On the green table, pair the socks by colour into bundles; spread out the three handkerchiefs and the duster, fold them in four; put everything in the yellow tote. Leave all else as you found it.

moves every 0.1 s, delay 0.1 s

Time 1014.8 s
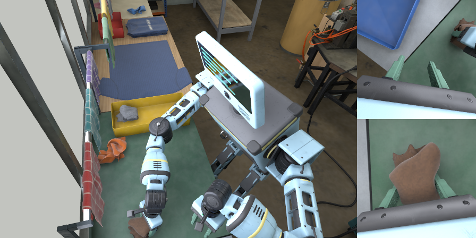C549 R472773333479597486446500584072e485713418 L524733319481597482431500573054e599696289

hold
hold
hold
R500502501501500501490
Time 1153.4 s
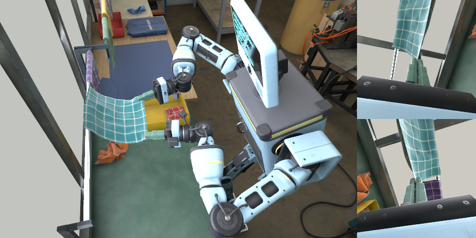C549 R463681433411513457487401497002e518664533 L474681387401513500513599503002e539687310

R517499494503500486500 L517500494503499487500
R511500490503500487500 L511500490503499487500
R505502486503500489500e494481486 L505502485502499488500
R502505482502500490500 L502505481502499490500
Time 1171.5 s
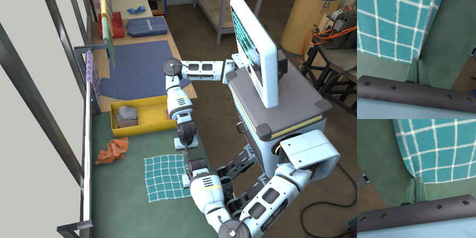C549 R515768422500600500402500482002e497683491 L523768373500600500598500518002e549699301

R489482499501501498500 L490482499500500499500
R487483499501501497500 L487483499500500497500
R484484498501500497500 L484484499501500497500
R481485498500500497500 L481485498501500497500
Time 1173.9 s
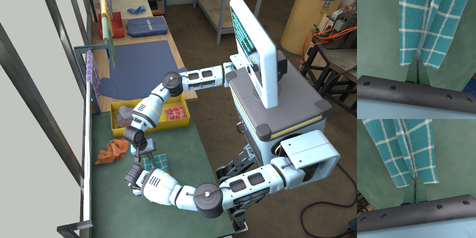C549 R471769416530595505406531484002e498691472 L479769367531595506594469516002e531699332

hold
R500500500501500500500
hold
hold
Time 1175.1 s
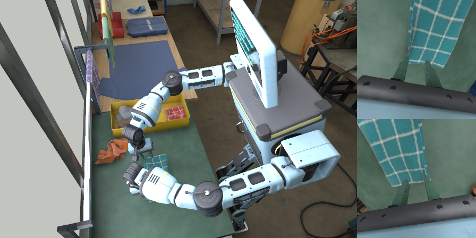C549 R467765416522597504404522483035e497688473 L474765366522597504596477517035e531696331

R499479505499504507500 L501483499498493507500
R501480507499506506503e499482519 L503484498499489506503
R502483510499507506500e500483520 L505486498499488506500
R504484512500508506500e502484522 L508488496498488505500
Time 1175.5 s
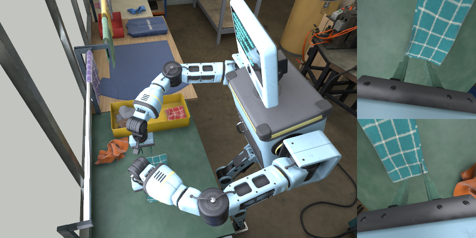C549 R466756418510599502401511489035e496680481 L475757366510599502596489527039e533691322

R505485514500507505500e503486522 L510489496498488505500
R506487514500506504500e504488522 L510493497499490504500
R505491512499505503500e503491517 L509496498499492503500
R504494509500503502500 L507497498499494502500
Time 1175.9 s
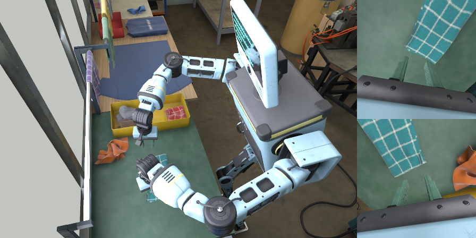C549 R468750423502600500400502499038e497674491 L479753364502600501590498543038e537688314

R503497505500501501500
hold
L500500500500500500500
hold
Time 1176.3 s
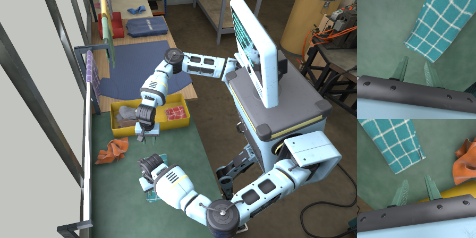C549 R469748426500600500400500502038e498672494 L480752364500600500588500548038e538688312

hold
R501501499500503500500 L502499497500500501500
R501502498500507500500 L504497492
R502504497500510500500 L507495487500500503500
R503504496500512500500 L509494484500501504500
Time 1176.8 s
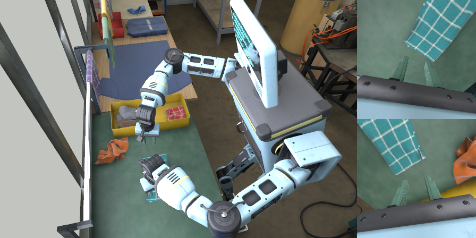C549 R469748426500600500400500505038e498673494 L481752363499600500588501548038e539687310

R504505496500515500500 L511493482500500504500
R504506496500517500500 L511493481500500504503
R504508496500517500500 L511493480500500505500e518493478
R504508496500517500500 L512493480500500505500
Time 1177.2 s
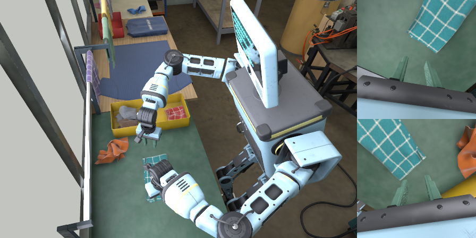C549 R471751424500600500404500528038e498674493 L486748355493600500588506548042e546686301

R504508496500517499500 L512493481500500504500
R504508497500517499500e499501495 L510492482500501504500
R503509497500517500500 L509492482500501505500
R503509498499517500500 L510493482499500505503
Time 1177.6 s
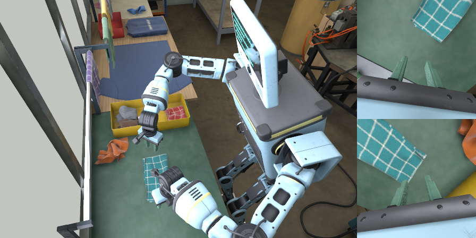C549 R473754422500600501414500552038e497675491 L491745347486599500587513547041e554684293

R503510498499517500500 L510494483499500505500
R502509498500518500500 L509493484500500505500
R502510498500517500500 L509493484500500504500
R502511498500517500500 L509493485500501504500
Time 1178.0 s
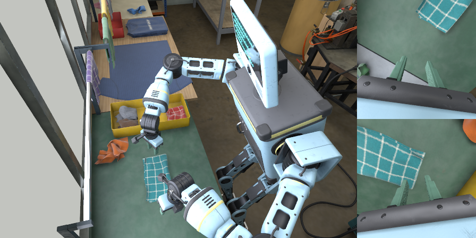C549 R474758421500600500431500573038e497677490 L495742339478597499586520547044e563683286

R502512499500517500500 L508493486500501505500
R502512499500517500500e500504497 L508493485500501505504
R501513499500517500500e500503496 L508494485500501505500
R501513498500517500500 L507494486500500505500
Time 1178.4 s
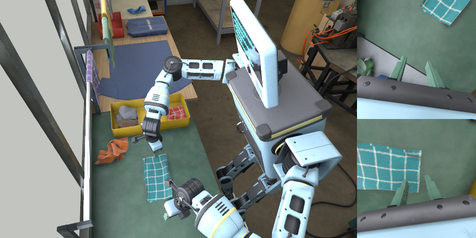C549 R475764421500600500452500588038e497680489 L499739333471596499585526546045e572682281

R501513499500516500500 L507495488500500504500
R501511500499514500500 L506494490499501504500
R501509500500511500500 L504496492499501503500
R500507500500508500500 L503497495500500502500
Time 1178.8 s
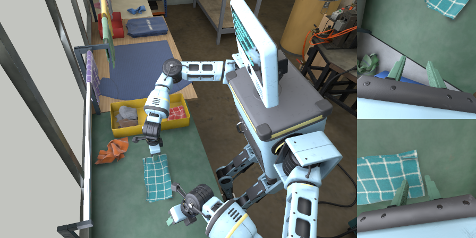C549 R475769420500600500474500597038e497683487 L502736327464593499583532545048e581681277

L501499497
hold
L500500500
hold
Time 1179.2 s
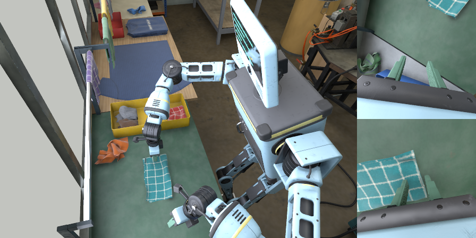C549 R475771420500600500481500598038e497684487 L503736326463593499583534545048e583681277

hold
R500501500
R500503500
R500504500
R500504500
R500503500
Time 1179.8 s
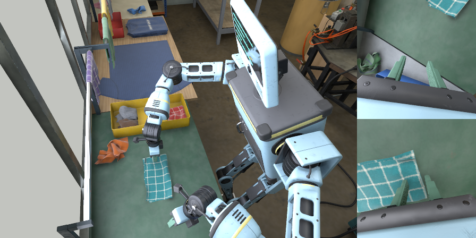C549 R475772420500600500481500598038e497685487 L503736326463593499583534545048e583681277

R500503500
R500503500
R500503500500500500494
R500502498
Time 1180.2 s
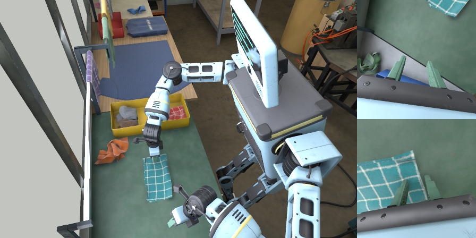C549 R475773420500600500481500598038e497685487 L503736326463593499583534545048e583681277

R501501497500500500488
R501501496
R501501496500500500482
R500501496
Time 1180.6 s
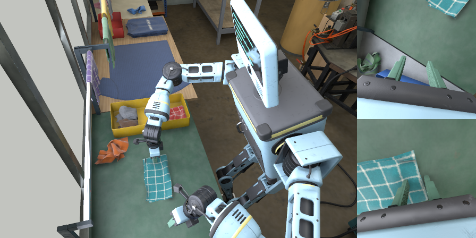C549 R476774419500600500481500598028e497686485 L503736326463593499583534545048e583681277

R500502497500500500493
R501502496
R501503496500500500494
R501503496
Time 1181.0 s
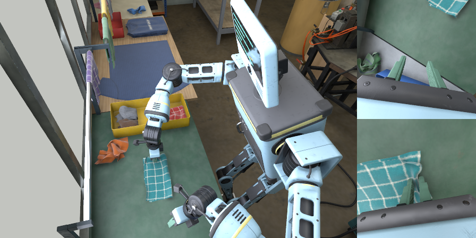C549 R476774418500600500481500598013e497686484 L503736326463593499583534545048e583681277

R501503497500500500497
hold
hold
hold
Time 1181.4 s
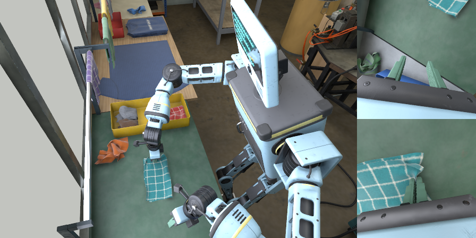C549 R476774416500600500481500598004e497686483 L503736326463593499583534545048e583681277

hold
R501503500501500500509
hold
hold
hold
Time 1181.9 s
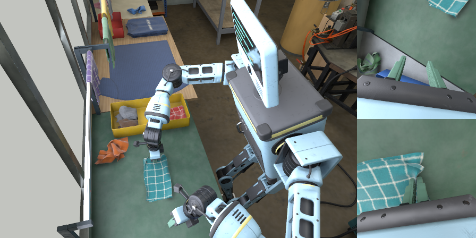C549 R476774416500600500481500598006e497686483 L503736326463593499583534545048e583681277

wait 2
R500497500
R501494499
R501488497
R501483496
R501480494
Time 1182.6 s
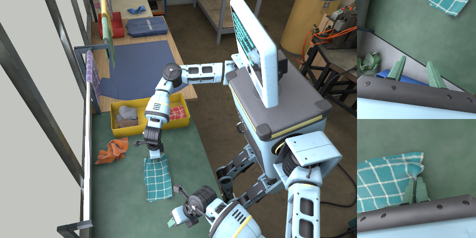C549 R476771415500600501481499598006e497685483 L503736326463593499583534545048e583681277

R501480493
R502482490
R502483488501501500500
R503484484502501500500
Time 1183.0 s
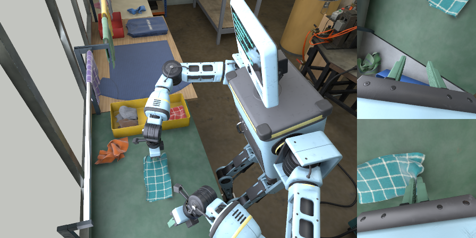C549 R477762412500600501481499598006e497681482 L503736326463593499583534545048e583681277

R502485482502501500500e500490481
R502486480502501500500e500490478
R503487478502501500500
R503491478502501500500
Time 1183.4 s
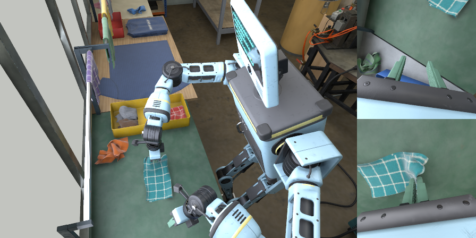C549 R478756405500600504483496598006e497677474 L503736326463593499583534545048e583681277

R502493478502501501500 L500499500500500501500
R503498478502500502500
R503502478502500502500
R502505478501501503500
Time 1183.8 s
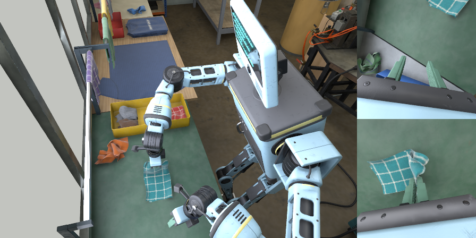C549 R479753395499600507484493598006e498677463 L503736326462593499582534545048e583681277

R502507478501501503500
R503510479501501503500
R503511479502501503500e509505474
R503512480502500503500e510505474
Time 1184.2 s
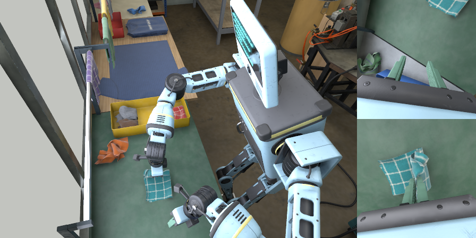C549 R481756386495599509485490598006e500680453 L503736326462593499582534545048e583681277

R503512481502500503500
R502514483
R502515484502500501500
R502516486503500500500
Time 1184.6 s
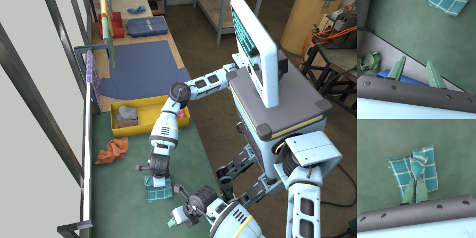C549 R482761377491599512486487598006e505683442 L503736326462593499582534545048e583681277

R502515488
R501512491501500501500
R500508494501501501500
R501504497
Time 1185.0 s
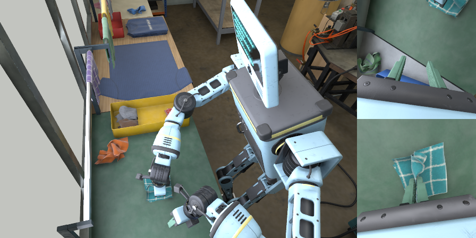C549 R483767372491598515486484598006e511689434 L503736326462593499582534545048e583681277

hold
hold
hold
hold
R500500498500499500510
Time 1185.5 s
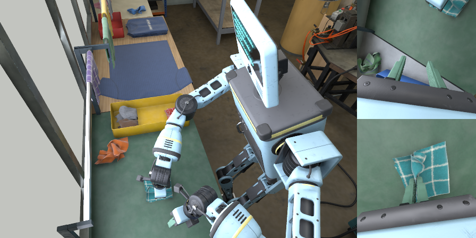C549 R483768372491598515487483598006e512690432 L503736326462593499582534545048e583681277

R500500496499499500527
R501500492497499499500
R501498489496499499511
R502494486494499499500
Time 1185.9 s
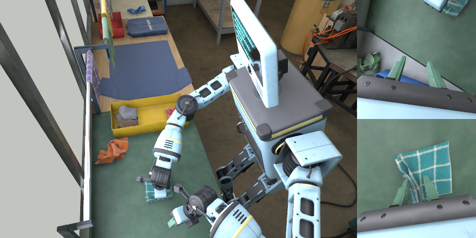C549 R483768370491599513486485598033e512690432 L503736326462593499582534545048e583681277

R502490486492499499500
R501485493493500498500
R500480500495500497500
R500479504497500497500e490484514
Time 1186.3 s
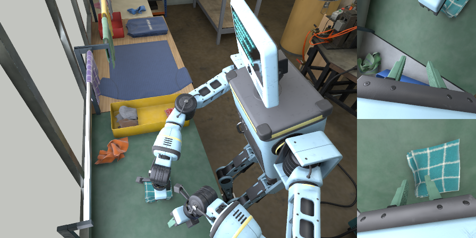C549 R484764365493600504484495599038e511689433 L503736326462593499582534545048e583681277

R501481506497500498500
R500485508498500498500
R499488510500499498500
R499491513
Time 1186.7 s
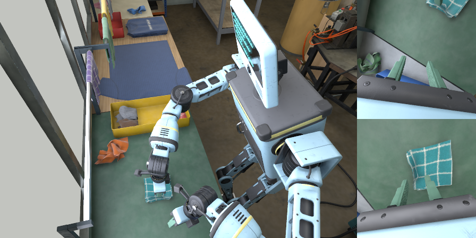C549 R484756367497600499484500599038e506683440 L503736326462593499582534545048e583681277

R498491516
R497492520500500499500
R497494522500499498500
R497496522
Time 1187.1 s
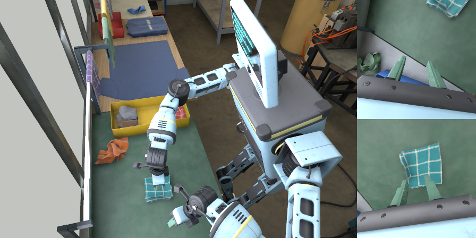C549 R483752374498600500483500599038e503680447 L503736326462593499582534545048e583681277

R497497521
R497498518500500499500e495494515
R498499513
R499500507
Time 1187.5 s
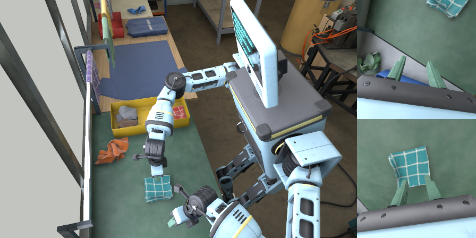C549 R481751383500600500483500598038e500678456 L503736326462593499582534545048e583681277

hold
hold
hold
R500503502
R499508504
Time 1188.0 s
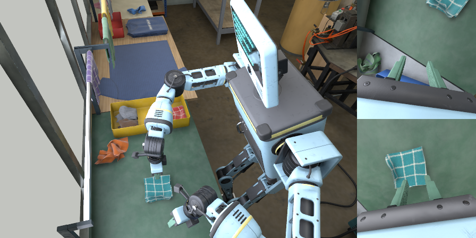C549 R481751385500600500483500598038e499677458 L503736326462593499582534545048e583681277

R498512505500501500500
R498515506500502500500
R498518506499502500500
R499520506499502500500
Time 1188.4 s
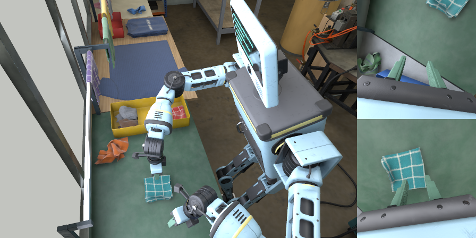C549 R481755387500600500484500599038e499680459 L503736326462593499582534545048e583681277

R499521504
R499521502499501500500
R500520500
R500517500499500500500
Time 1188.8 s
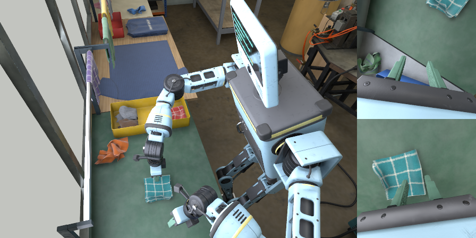C549 R480764389500600499486502599038e499686460 L503736326462593499582534545048e583681277

R500514500499500500500e501505499
R499510501
R500505500
hold
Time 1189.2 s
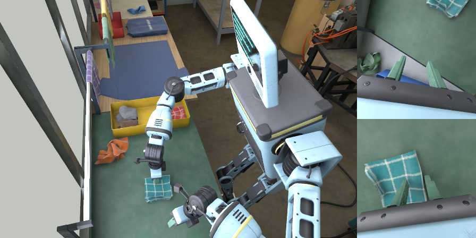C549 R480770389500600497486503599038e499689460 L503736326462593499582534545048e583681277

hold
hold
hold
R500502500
R500503500
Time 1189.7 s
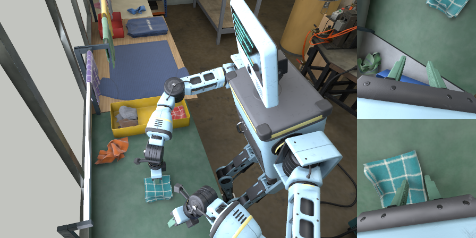C549 R480771389500600497486503599038e499689460 L503736326462593499582534545048e583681277

R500504500
R500503500
R500503500
R499503500
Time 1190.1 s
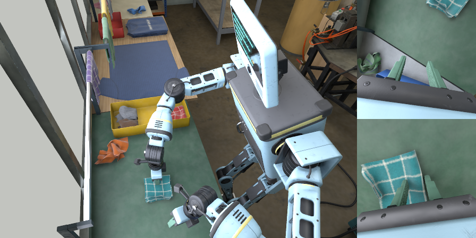C549 R480773389500600497486503599038e500690459 L503736326462593499582534545048e583681277

R500504500
R500503499500500500494
R500501497
R501501496500500500493
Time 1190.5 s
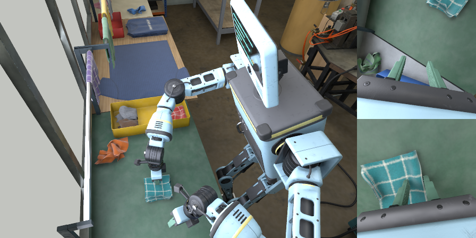C549 R480773388500600497486503599032e500691459 L503736326462593499582534545048e583681277

R501502496
R501502496500500500493
R501503496
R501503496500500499494
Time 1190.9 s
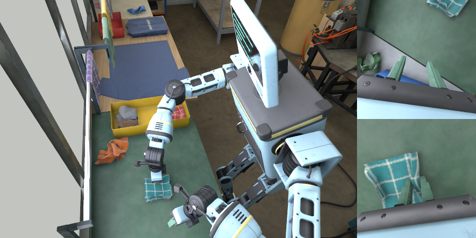C549 R480773387500600497486503599019e500691458 L503736326462593499582534545048e583681277

R501503496
R501503496500500500493
R501503496
R501503497500500500497
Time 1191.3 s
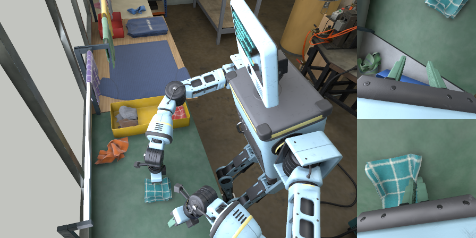C549 R480773385501600497486503599006e501691456 L503736326462593499582534545048e583681277

hold
R501504499500500500504
hold
R500500500
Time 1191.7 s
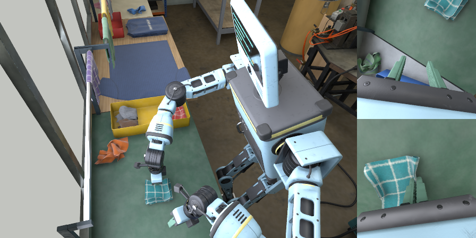C549 R481773384501600497486503599004e501692455 L503736326462593499582534545048e583681277

hold
hold
hold
hold
R500497499499500500497
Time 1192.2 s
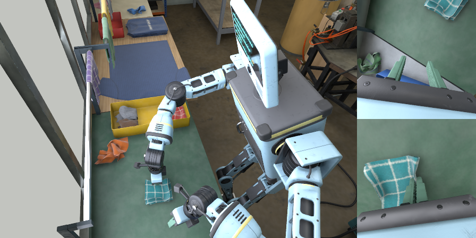C549 R481773384501600497486503599004e501692455 L503736326462593499582534545048e583681277

R500492498
R501486496498499500505
R502483495497499500504
R501479495497499499500
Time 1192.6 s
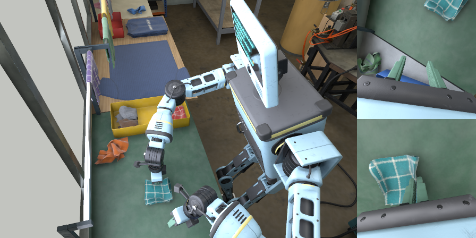C549 R481769383501600494485506599005e500690456 L503736326462593499582534545048e583681277

R501477496498499499500
R501477497
R502476498499499500500e498484502
R502476498
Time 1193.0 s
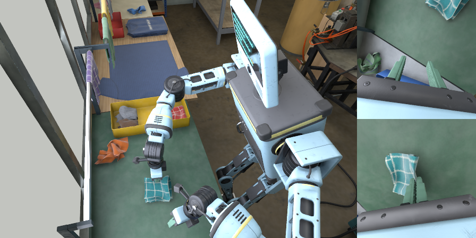C549 R481759382502600492485508598003e499686458 L503736326462593499582534545048e583681277

R501476499500499500500
R502478501501499500500
R500477503502499500500
R500479506503499500500
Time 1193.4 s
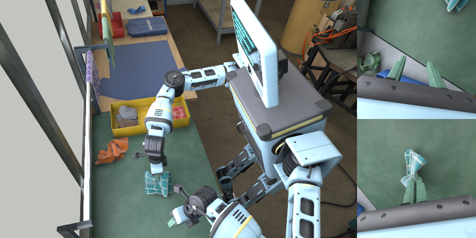C549 R482749382501600492483508598003e499679459 L503736326462593499582534545048e583681277

R500479509503499500500
R500480512503499500500
R499480514503498501500e499484510
R499483515503498500500e499486510
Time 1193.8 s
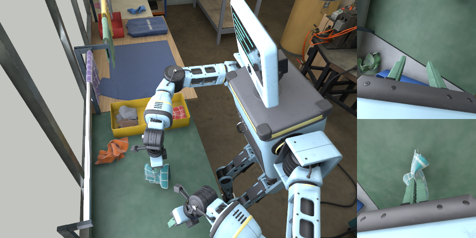C549 R482740386501600496481504598003e498674462 L503736326462593499582534545048e583681277

R499485516503499500500e499489510
R499488513e500490511
R499492510501500500500e500493508
R500497505e500497504
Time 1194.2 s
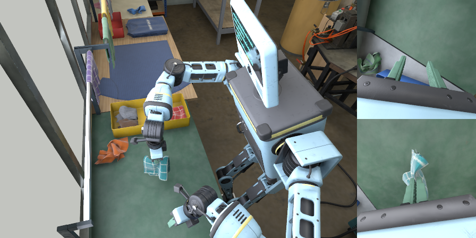C549 R481734392500600499480501598003e498668466 L503735326462592499582534545048e583681277

R500499501e500500501
hold
hold
hold
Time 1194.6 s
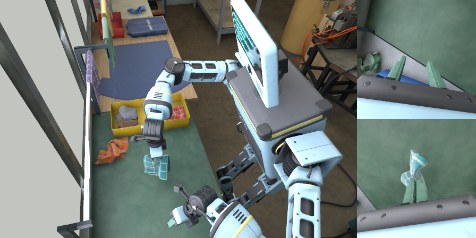C549 R481733393500600500480500598003e498668467 L503736326462593499582534545048e583681277

hold
R500500500
hold
hold
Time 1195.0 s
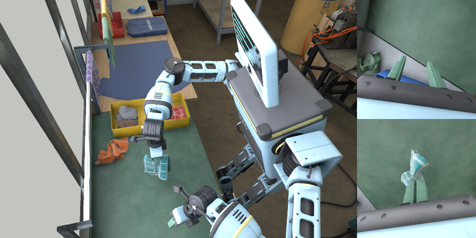C549 R481733393500600500480500598003e498668467 L503736326462593499582534545048e583681277

hold
hold
hold
hold
